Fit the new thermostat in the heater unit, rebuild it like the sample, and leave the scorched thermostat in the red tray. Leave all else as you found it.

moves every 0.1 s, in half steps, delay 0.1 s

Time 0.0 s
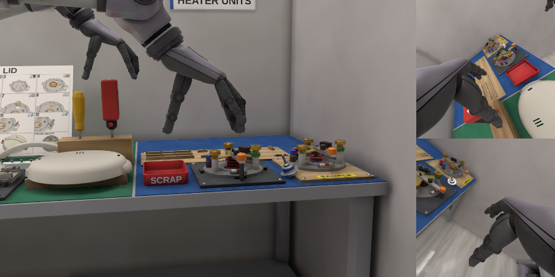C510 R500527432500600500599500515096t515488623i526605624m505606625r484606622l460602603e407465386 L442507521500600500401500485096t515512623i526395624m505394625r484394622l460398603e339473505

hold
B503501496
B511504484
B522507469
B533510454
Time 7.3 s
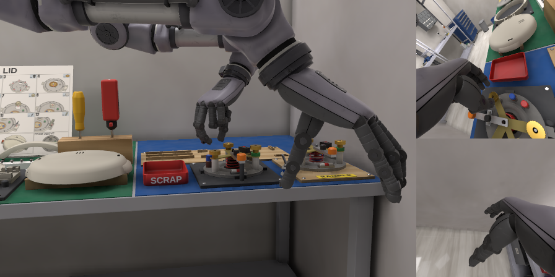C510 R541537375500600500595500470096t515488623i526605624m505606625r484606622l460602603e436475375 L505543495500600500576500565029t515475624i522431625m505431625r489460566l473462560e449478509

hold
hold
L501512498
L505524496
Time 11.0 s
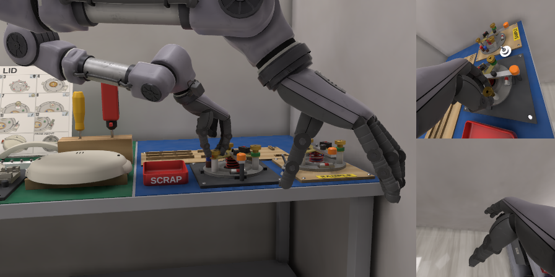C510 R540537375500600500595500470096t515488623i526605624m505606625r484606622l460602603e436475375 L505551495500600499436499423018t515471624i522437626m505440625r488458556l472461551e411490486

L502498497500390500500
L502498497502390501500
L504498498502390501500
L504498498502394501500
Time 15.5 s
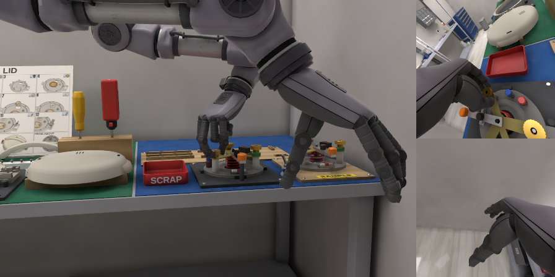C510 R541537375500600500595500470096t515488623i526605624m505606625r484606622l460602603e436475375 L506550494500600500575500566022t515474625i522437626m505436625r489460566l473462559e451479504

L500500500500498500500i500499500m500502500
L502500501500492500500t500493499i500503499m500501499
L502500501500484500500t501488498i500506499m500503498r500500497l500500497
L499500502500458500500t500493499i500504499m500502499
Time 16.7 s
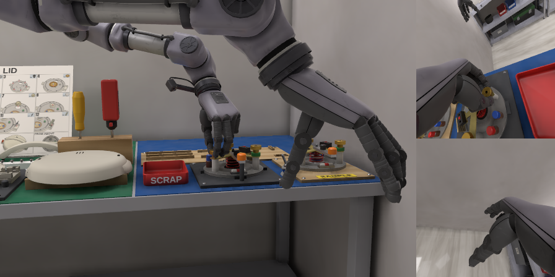C510 R541537375500600500595500470096t515488623i526605624m505606625r484606622l460602603e436475374 L506551495499600501436499577019t515471624i522437625m505437625r488459558l473462553e418472528

L500500500500398497500
L498500499500400497500
L498500499501394498500r500499499l500499499
L500500500501392498500
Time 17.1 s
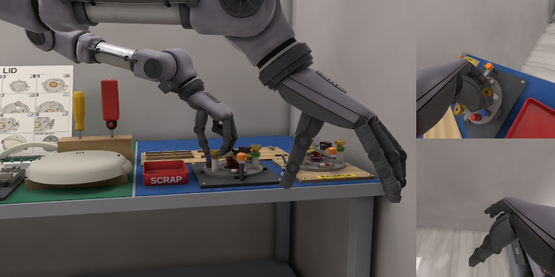C510 R541537375500600500595500470096t515488623i526605624m505606625r484606622l460602603e436475375 L506550495499600499401499512019t515471624i522437625m505437625r488458556l472461551e405480513

L500500500503390500500
L500500500503392500500
L501500498503390500500
L500498500503392500500
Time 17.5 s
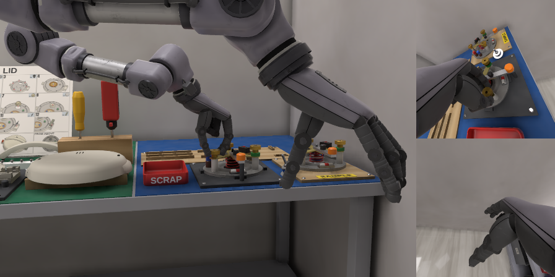C510 R540537375500600500595500470096t515488623i526605624m505606625r484606622l460602603e436475375 L506551495500600499424499435019t515471624i522437625m505437625r488457556l472460551e407488492

L498498499502392501500
L500500497502390501500
L500500497502388501500
L500498497502392501500
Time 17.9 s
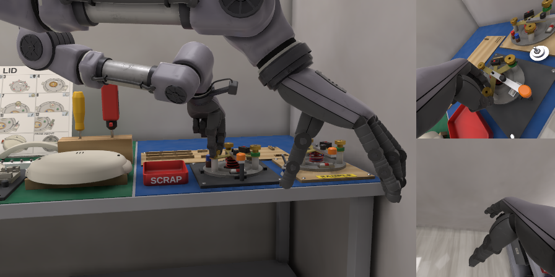C510 R541537375500600500595500470096t515488623i526605624m505606625r484606622l460602603e436475375 L506550495501600499494499400019t515471624i522437625m505437625r488457556l472460551e423491479

L500498497500390503500
L500498497500406503500
L498498499500448503500
hold
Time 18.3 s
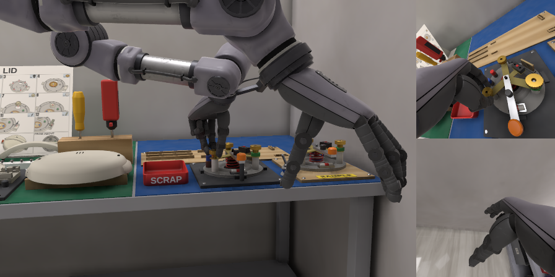C510 R541537375500600500595500470096t515488623i526605624m505606625r484606622l460602603e436475375 L506550495501600500554499416019t515471624i522437625m505437625r488457556l472460551e439489477

Lt501492498i499506499m500504499l500499500
Lt501491498
Lt501494499i500504499m500503499
L500500500t500499500i500501500m500501500l500501500
L500500500500506500500t500500499i500499500m500499500
L500500500500516500500t500500499
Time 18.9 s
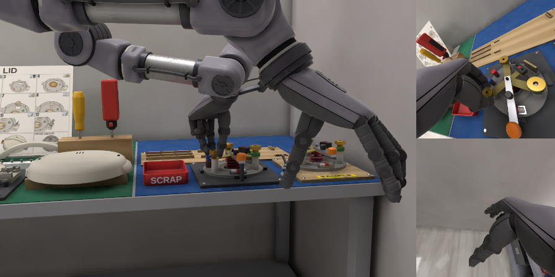C510 R541537375500600500595500470096t515488623i526605624m505606625r484606622l460602603e436475375 L506550495500600500554500416021t515473625i522437626m505437626r488457556l472460551e439489477

L498500499500536500500t500500499i500499499m500499499
L500500500500570500500t500501500i500499499m500499499
L498502499500596500500t500503501i500497500m500497500
L498500499500608500500
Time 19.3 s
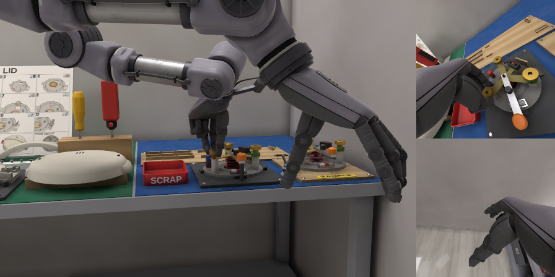C510 R541537375500600500595500470096t515488623i526605624m505606625r484606622l460602603e436475374 L506550495500600499517499401024t515474624i522435625m505435625r488457556l472460551e427491478

L500500500501606498500t500501500m500497500r500501502l500501502
L500500503501608498500t500499500i500499500m500498500r500501505l500501504
L499500502501608498500i500499500r500501505l500501506
L500498500498610499500r500501505l500501505
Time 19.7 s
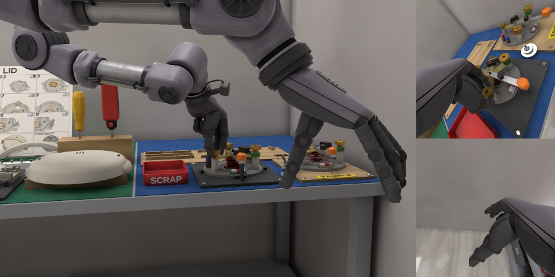C510 R540537375500600500595500470096t515488623i526605624m505606625r484606622l460602603e436475374 L506550495499600500442500419028t515475624i522432625m505432625r488458559l473461554e409490488

L500500500498610499500r500501505l500501504
L502498501498608499500r500501504
L500498500498608499500r500501503l500500502
L500498500498606499500
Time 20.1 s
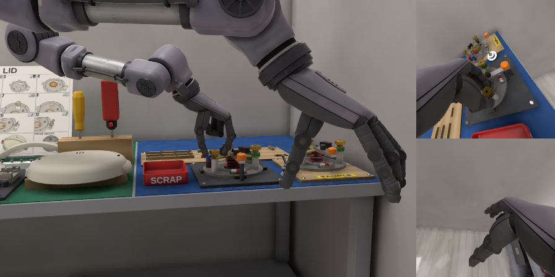C510 R540537375500600500595500470096t515488623i526605624m505606625r484606622l460602603e436475375 L506550494499600501401499487028t515475625i522432625m505432625r489459565l473462559e404483508

L502500501497604500500
L502498501497600500500
L502498501497598500500
L500500500499600502500
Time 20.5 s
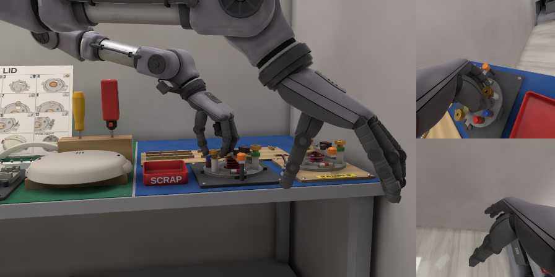C510 R541537375500600500595500470096t515488623i526605624m505606625r484606622l460602603e436475375 L505551495500600501420499560028t515475625i522432625m505432625r489460566l473462560e414474526

L503498500498602503500
L503496500498604503500
L503496500497606500500
L501498498499608502500
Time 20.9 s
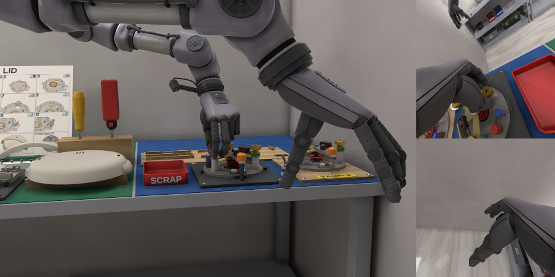C510 R541537375500600500595500470096t515488623i526605624m505606625r484606622l460602603e436475375 L506551495501600501484499599028t515475625i522432625m505432625r489460566l473462560e432473525

L500498497499608504500
L501498498499606504500
L501498498500604503500
L500496497500568503500
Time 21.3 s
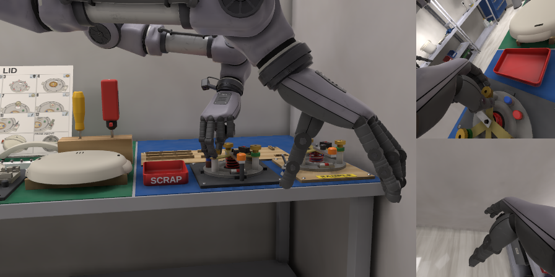C510 R541537375500600500595500470096t515488623i526605624m505606625r484606622l460602603e436475375 L506551495501600500560500580028t515475625i522432625m505432625r489460566l473462560e448479508

L498496499502528504500
hold
hold
Lt500498500i500502500m500501500
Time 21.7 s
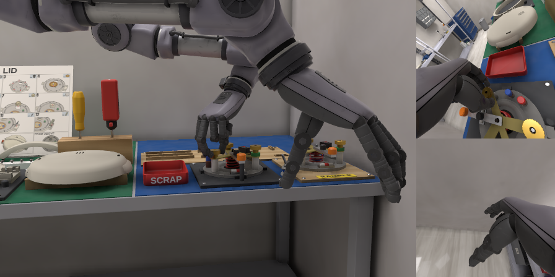C510 R541537375500600500595500470096t515488623i526605624m505606625r484606622l460602603e436475375 L506550495500600500575500566028t515475625i522432625m505432625r489460566l473462560e451479504

Lt500495500i499505500m500504500
L500500500500498500500t500495500i499505500m500505500
Lt500498500i499506500m500505500
L500500500500498500500t500500499i500501499m500505500
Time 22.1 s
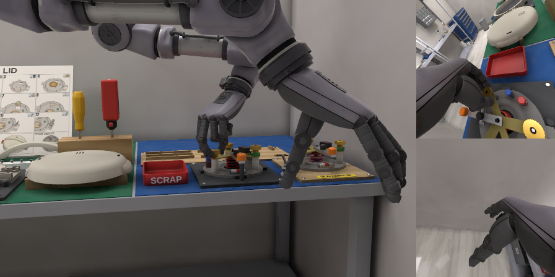C510 R541537375500600500595500470096t515488623i526605624m505606625r484606622l460602603e436475375 L506550495500600500575500566021t515472625i522435626m505436625r489460566l473462560e451479504

L500500500500496500500t500495499i500503499m500501500
L500500500500490500500t501489498i500504499m500502499r500500498l500500498
L502500501500478500500t501486497i499506499m500503498r500500497
L500502500498444499500t501490497r500500497l500500497
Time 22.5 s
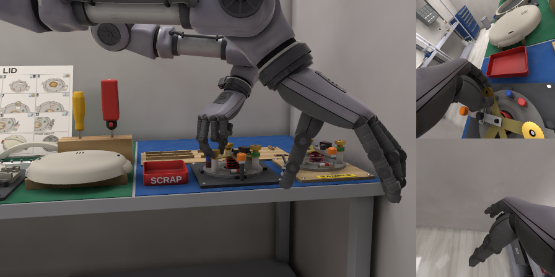C510 R541537375500600500595500470096t515488623i526605624m505606625r484606622l460602603e436475375 L506550495500600500571500571020t515471625i522436626m505437626r489460565l473462559e449479507

L500502500500410497500t501490497i499507498m500505498r500500497
L500500500500396500500t501489497r500500497l500500498
L500500500498392499500t502488497i499508498m500506498r500500497l500500498
L500500500498390499500t502487497i499508498r500500497l500500498
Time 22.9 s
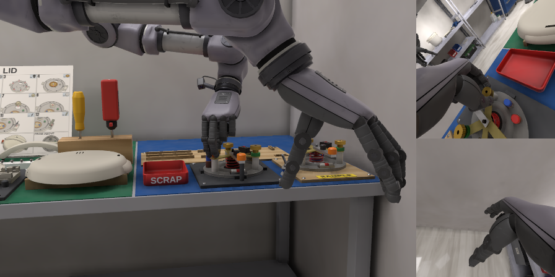C510 R540537375500600500595500470096t515488623i526605624m505606625r484606622l460602603e436475374 L506550495499600501512499599019t514471624i522436626m505437625r489460561l473462556e435474523

L500500500498392499500r500499497l500500498
L500502500500392497500l500499498
L499500502500396497500r500499498l500499498
L500500500500398497500
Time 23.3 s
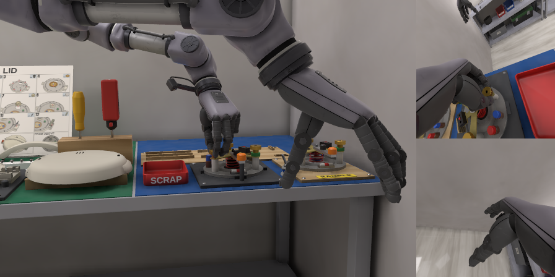C510 R541537375500600500595500470096t515488623i526605624m505606625r484606622l460602603e436475374 L506550494499600500437499578019t514470624i522436626m505437625r488459557l473462553e417472527

L500500500501402498500
L500500500502398497500t503486496i499509497r500498499l500499499
L500500500502394497500
L500500500503390500500
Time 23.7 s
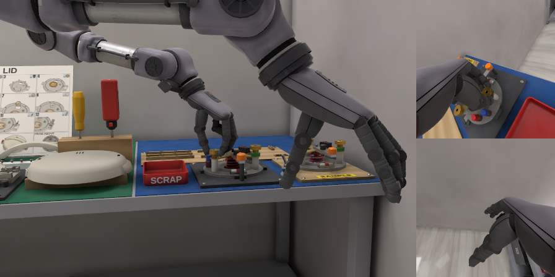C510 R541537375500600500595500470096t515488623i526605624m505606625r484606622l460602603e436475375 L506550495499600499401499513019t515470624i522436626m505437625r488458556l472461552e404481511

L500500500503392500500
L500500500503392500500
L500500500503390500500
L500500500503392500500
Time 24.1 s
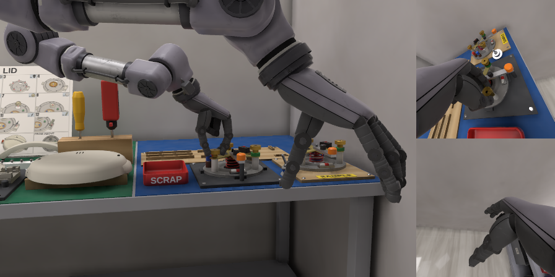C510 R540537375500600500595500470096t515488623i526605624m505606625r484606622l460602603e436475375 L506550495500600498422499437019t515470624i522436626m505437625r488457556l472460552e408489490

L500500500502390501500
L500500500503392502500
L500500500503392502500
L500500500500390503500
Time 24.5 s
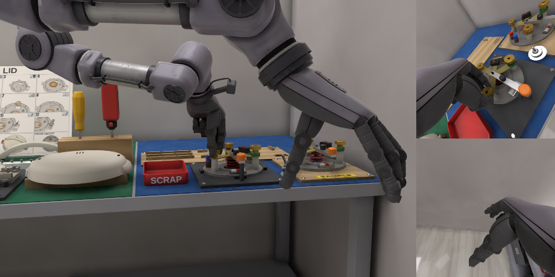C510 R541537375500600500595500470096t515488623i526605624m505606625r484606622l460602603e436475375 L506550495501600499492499400019t515471624i522437625m505437625r488457556l472460552e425491478

L498498499500392503500
L498498499502424504500
L500498497502466504500
hold
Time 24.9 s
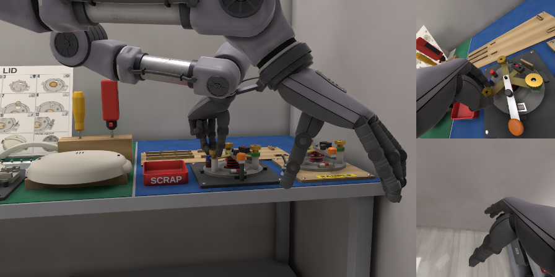C510 R541537375500600500595500470096t515488623i526605624m505606625r484606622l460602603e436475375 L506550495501600500553500415019t515471624i522437625m505437625r488457556l472460552e439489477

hold
L500500500t502488497i499508498l500499499
L500500500500504500500t501494499i500503499m500502499
L498500499500512500500t500501500i500499500m500499500l500501500
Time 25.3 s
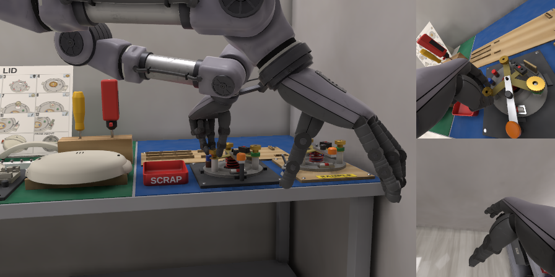C510 R541537375500600500595500470096t515488623i526605624m505606625r484606622l460602603e436475375 L506550495500600500553500415019t515471625i522436626m505437625r488457556l472460551e439489477

L498500499500526500500l500501501
L500500500500560500500m500499500
L500500500500592500500t500501500i500500499m500499500
L499500502500606500500t500502500i500498500m500498500
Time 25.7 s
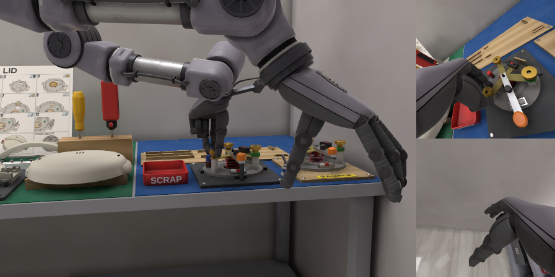C510 R541537375500600500595500470096t515488623i526605624m505606625r484606622l460602603e436475374 L506550494500600500513500401022t516472625i522434626m505435625r488457556l472461552e429491477

L500500500500608500500t500504500i500496500m500497500
L500500500500606497500t500503500
L500500500500608497500t500501500i500499500m500498500r500502504l500501504
L499498502498608499500r500501505l500502505
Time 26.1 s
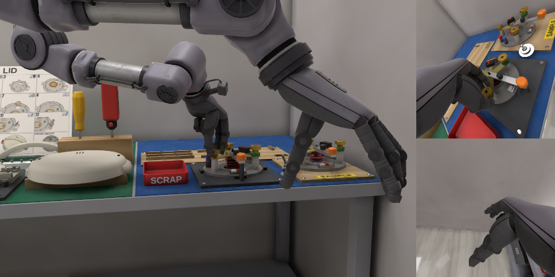C510 R540537375500600500595500470096t515488623i526605624m505606625r484606622l460602603e436475374 L506550494499600500438500421029t515476625i522431626m505432625r488457557l473461553e410490487

L500498500498610499500r500501505l500502505
L502500501498608499500r500501505l500501504
L502500501498608499500r500501505
L500498503498608499500r500501504
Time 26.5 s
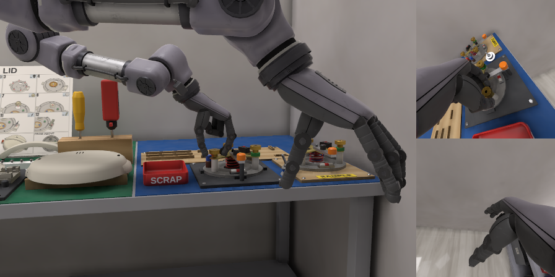C510 R540537375500600500595500470096t515488623i526605624m505606625r484606622l460602603e436475374 L506550494499600501400499491029t516475625i522431626m505432625r489459564l473463559e404483507

L499498502498604499500
L502498501498602499500
L502500501499598502500
L502498501499600502500
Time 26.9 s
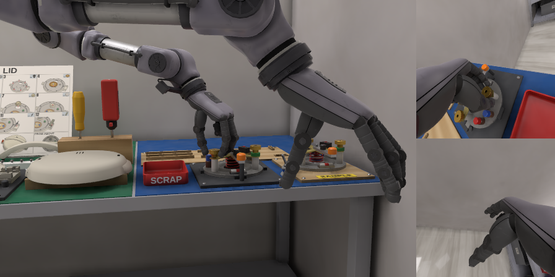C510 R540537375500600500595500470096t515488623i526605624m505606625r484606622l460602603e436475375 L505551495500600502422499562029t516475625i522431626m505432625r489460566l473463559e413474525

L501496498496602502500
L503496500496604502500
L503496500499606502500
L501498498499608502500
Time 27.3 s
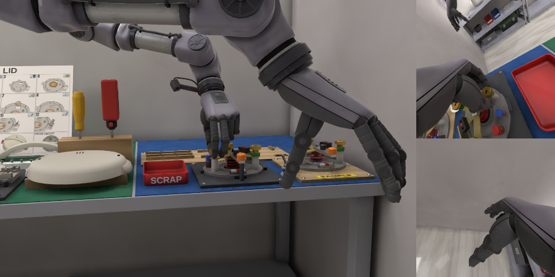C510 R541537375500600500595500470096t515488623i526605624m505606625r484606622l460602603e436475375 L506550495501600501487499599029t516475625i522431626m505432625r489460566l473463559e430473526

L501498498498610503500
L501498498500610503500
L500498500500608503500
L500498497502580504500
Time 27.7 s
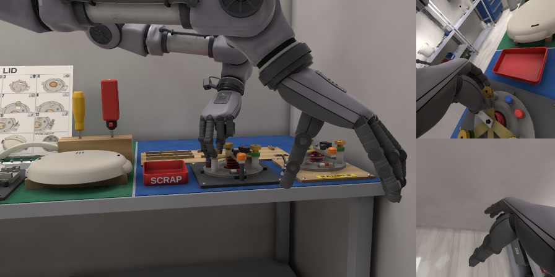C510 R541537375500600500595500470096t515488623i526605624m505606625r484606622l460602603e436475375 L506550495501600499564500577029t516475625i522431626m505432625r489460566l473463559e448478509

L501496498502536504500
hold
hold
Lt499499500i500501500m500501500
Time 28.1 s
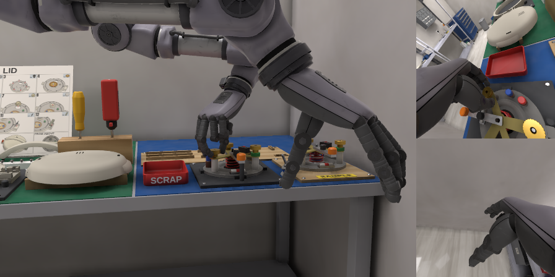C510 R541537375500600500595500470096t515488623i526605624m505606625r484606622l460602603e436475375 L506550495500600500575500566029t516475625i522431626m505432625r489460566l473463559e451479504

Lt499495500i500505500m500504500
L500500500t500494500i499506500m500505500
L500500500500498500500t500494500i499506500m500505500
Lt500500499i500502500m500505500
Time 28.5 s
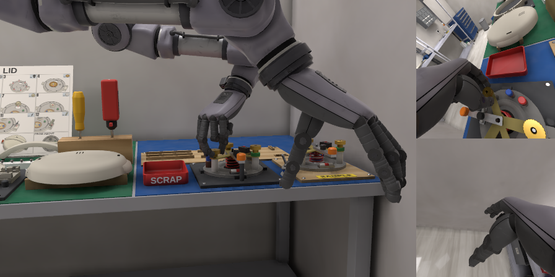C510 R541537375500600500595500470096t515488623i526605624m505606625r484606622l460602603e436475375 L506550495500600500575500566021t515472625i522436626m505436626r489460566l473463559e451479504

L500500500500498500500t500500499i500501499m500503500
L500500500500496500500t501492498i500505498m500502498
L500500500500490500500t501486497i499507498m500503498r500500497l500499498
L500500500500478500500l500500497
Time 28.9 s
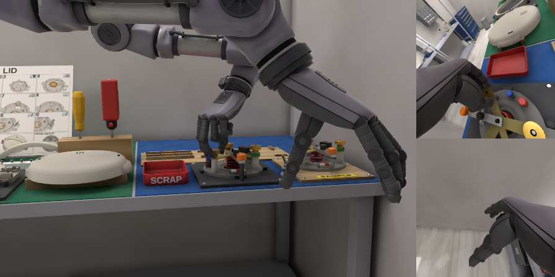C510 R541537375500600500595500470096t515488623i526605624m505606625r484606622l460602603e436475375 L506550495500600500572500569019t514472624i522436625m505437625r489460565l473462558e450479505

L500500500501444498500t502488498r500500497
L500500500501410498500m500504499r500500497l500500498
L499500502498394499500i499507498l500500498
L499500502498392499500t503487497i499508498m500505498r500500497l500500498
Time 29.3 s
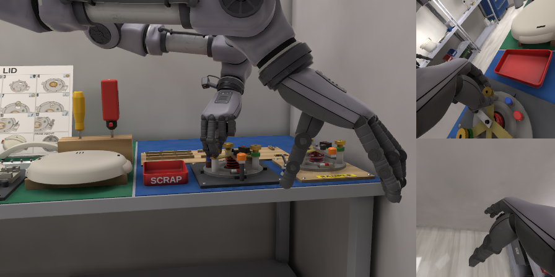C510 R541537375500600500595500470096t515488623i526605624m505606625r484606622l460602603e436475374 L506550495500600501523499597019t514471625i522436626m505437625r489460561l473462555e439476519

L499502502498390499500t503486496i499509498m500506498r500499497l500499498
L499502502498390499500l500499498
L497502500500392497500r500499498l500499498
L498502499500398497500i499510497m500506497r500499498l500499498
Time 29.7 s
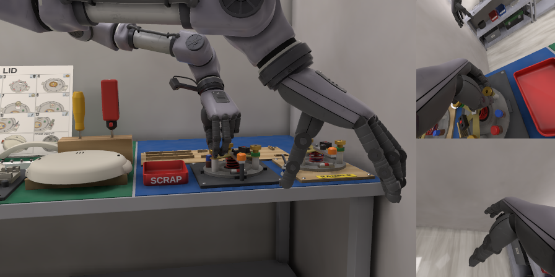C510 R541537375500600500595500470096t515488623i526605624m505606625r484606622l460602603e436475374 L506550495499600501445498584018t515470625i522436626m505438625r488459558l473461553e421472528

L498500499500398497500
L498500499500400497500
L498500499500398497500
L500500500501394498500
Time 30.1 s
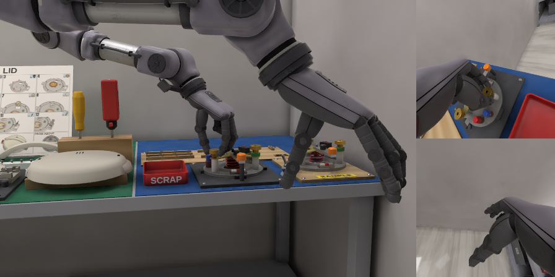C510 R541537375500600500595500470096t515488623i526605624m505606625r484606622l460602603e436475375 L506550495499600499403499524018t514470625i522436626m505438625r488458556l472461551e406479517

L500500500503390500500
L500500500503390500500
L500500500503392500500
L500500500503388500500
